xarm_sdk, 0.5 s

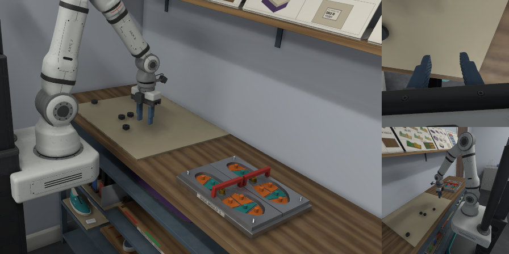R 396 -18 108, 0 -1 -100, 26 -97 1, 43. Base. Camera -442 -1271 763, 59 69 -41, 78 -62 9
arm.set_servo_cartesian([395.5, -17.6, 108.3, 179.6, 0.0, 15.1])
arm.set_gripper_position(331)
base.move(0.0, 0.0, 0.0)

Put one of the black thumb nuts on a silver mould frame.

arm.set_servo_cartesian([393.1, 111.4, 74.7, 180.0, 0.1, 19.8])
